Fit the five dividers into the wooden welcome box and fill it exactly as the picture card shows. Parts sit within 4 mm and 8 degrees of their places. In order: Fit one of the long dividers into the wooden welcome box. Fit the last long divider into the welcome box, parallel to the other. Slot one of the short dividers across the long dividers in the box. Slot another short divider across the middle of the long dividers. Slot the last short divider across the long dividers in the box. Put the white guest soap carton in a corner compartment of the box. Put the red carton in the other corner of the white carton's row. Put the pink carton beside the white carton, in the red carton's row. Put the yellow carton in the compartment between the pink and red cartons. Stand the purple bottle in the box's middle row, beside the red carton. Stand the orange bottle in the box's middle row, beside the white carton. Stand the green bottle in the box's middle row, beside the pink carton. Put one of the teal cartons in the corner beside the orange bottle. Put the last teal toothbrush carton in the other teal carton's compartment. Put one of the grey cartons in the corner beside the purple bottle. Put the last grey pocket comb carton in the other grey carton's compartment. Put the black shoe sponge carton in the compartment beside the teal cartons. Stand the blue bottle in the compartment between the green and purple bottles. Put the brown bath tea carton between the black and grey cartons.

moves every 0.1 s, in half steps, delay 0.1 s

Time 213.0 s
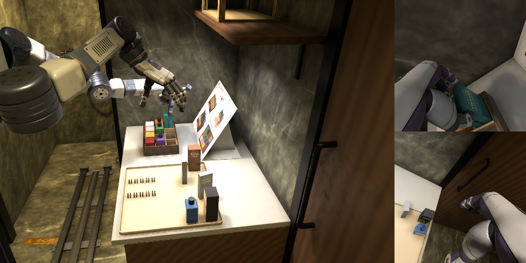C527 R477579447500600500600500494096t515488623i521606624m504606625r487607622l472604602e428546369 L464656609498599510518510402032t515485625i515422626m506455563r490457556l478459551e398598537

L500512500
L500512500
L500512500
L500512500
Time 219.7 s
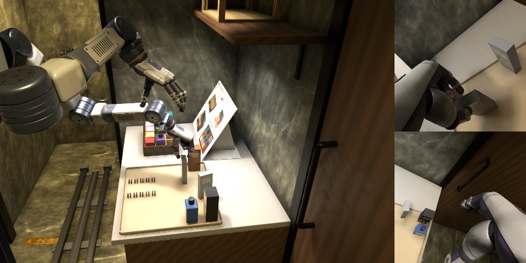C527 R477579447500600500600500494096t515488623i521606624m504606625r487607622l472604602e428546369 L488658502500600500402500481015t515475624i515433625m506456574r490460566l479461559e385619520

L500528500i500499500
L500520500
hold
L500500500
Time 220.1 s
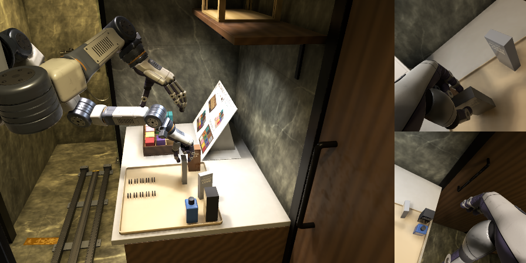C527 R477579447500600500600500494096t515488623i521606624m504606625r487607622l472604602e428546369 L488663502500600500402500481016t515475624i515431625m507456574r490460566l478461560e384620519

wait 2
L500500500t500496500i500505500
hold
Lt500496500i500505500
Lt500496500i501506500
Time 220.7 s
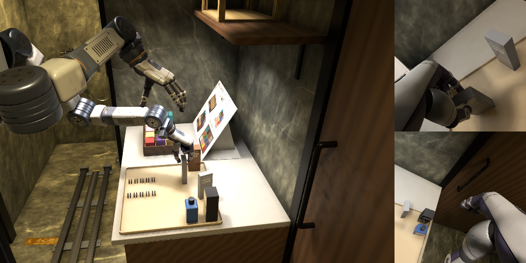C527 R477579447500600500600500495096t515488623i521606624m504606625r487607622l472604602e428546369 L488663502500600500402500481011t515472624i515435626m507456574r490460566l478461560e384620519

hold
Lt500501500i500502499
Lt500496499i500505498m500500499r500500499l501500499
Lt501491497i501509497m500500497r500500497l501500497
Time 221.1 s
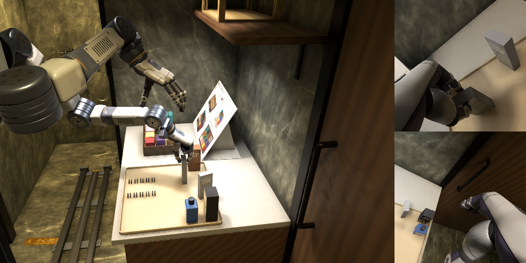C527 R477579447500600500600500494096t515488623i521606624m504606625r487607622l472604602e428546369 L488663501500600500402500481010t515472624i516438626m507456575r490460566l478461560e384620519

Lt501488497i502510497
Lm500500497r500500497l501500497
L499490504i502510497m500500497r500500497l501500497
L497472510m500500497r500500497
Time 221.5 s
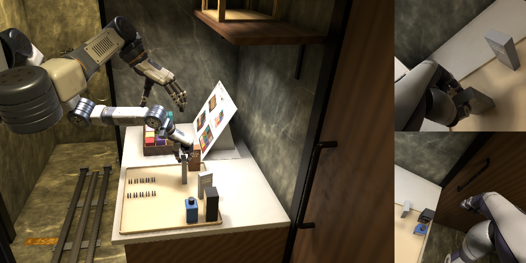C527 R477579447500600500600500494096t515488623i521606624m504606625r487607622l472604602e428546369 L488663501500600500402500481008t516470624i516439625m507456571r490460563l479461557e384620519

L493460527m500500497r500500497l500500498e496488530
L487460550m500500497r500500497l500500498
L480466575
L477470589i501510497m500500497r500499498l500499498
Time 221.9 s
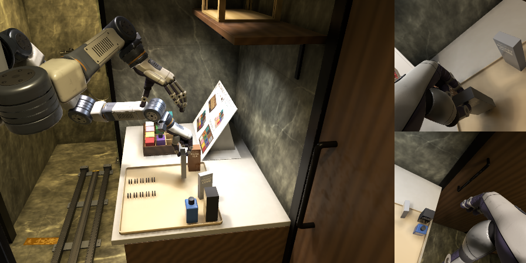C527 R477579447500600500600500494096t515488623i521606624m504606625r487607622l472604602e428546369 L486655508500600500402500481008t516470624i516439625m507456567r491460559l479461554e382617526

L474472599
L474472601500498500500t501489497m500500497
L472474600r499499499l500499499
L474474601
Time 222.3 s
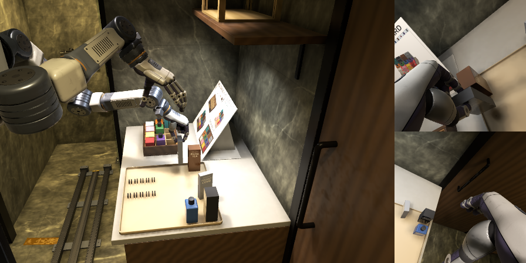C527 R477579447500600500600500495096t515488623i521606624m504606625r487607622l472604602e428546369 L481650528500600500402500480008t516470624i516439625m507456564r491459558l479460552e375612538

L474474601m500499499r499499499l500499499
L474474601499498502500
L474476599
L475476595500498500500r500498499l500499500
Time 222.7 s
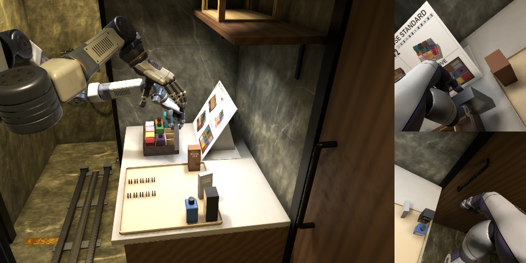C527 R477579447500600500600500495096t515488623i521606624m504606625r487607622l472604602e428546369 L476645548500600500402500479008t516470624i516439625m507455563r490459557l478459551e370606547

L479478581
L482484561
L490490539
L495496517
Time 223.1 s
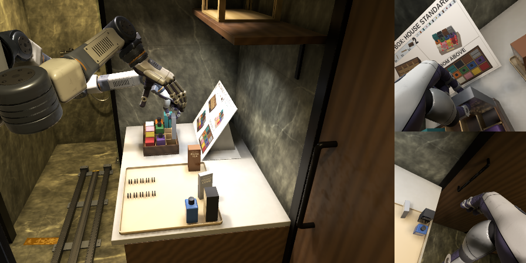C527 R477579447500600500600500495096t515488623i521606624m504606625r487607622l472604602e428546369 L472641563500600500402500479008t516470624i516439625m507455563r490457556l478458551e366601552

hold
hold
hold
L498518499
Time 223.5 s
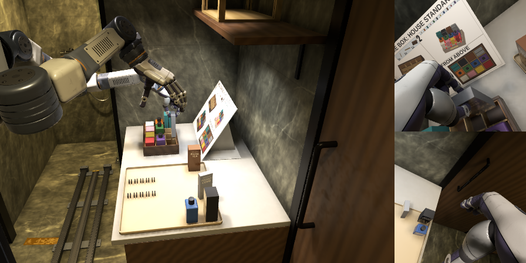C527 R477579447500600500600500494096t515488623i521606624m504606625r487607622l472604602e428546369 L472641564500600500402500479008t516470624i516439625m507455563r490457556l478458551e366601553

L496534501
L494544500
L496538501
L498524499
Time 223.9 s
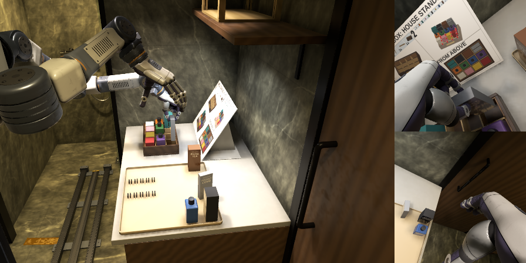C527 R477579447500600500600500494096t515488623i521606624m504606625r487607622l472604602e428546369 L471648564500600500402500479008t516470624i516439625m507455563r490457556l478458551e365603551

L498510499502500501500
hold
hold
hold
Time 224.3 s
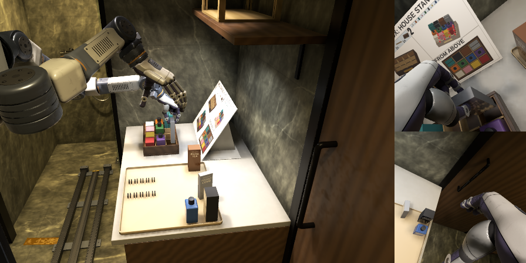C527 R477579447500600500600500495096t515488623i521606624m504606625r487607622l472604602e428546369 L470649564500600501402500479008t516470624i516439625m507455563r490457556l478458551e365604551

L500502500
L500508500
L500512500
L500512500
L500512500
